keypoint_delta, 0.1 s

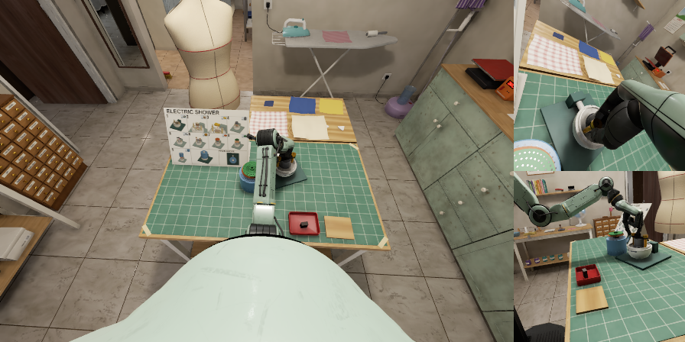R 105 745 612, 1 100 0, 65 0 76, 10, tips 17 36 148, 21 75 150, 8 54 76, -13 52 67. Camera 1750, 0 81 58, 100 0 0

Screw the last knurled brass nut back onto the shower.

R501501500501500492496500507t500499500i500501500m500500500r500500500
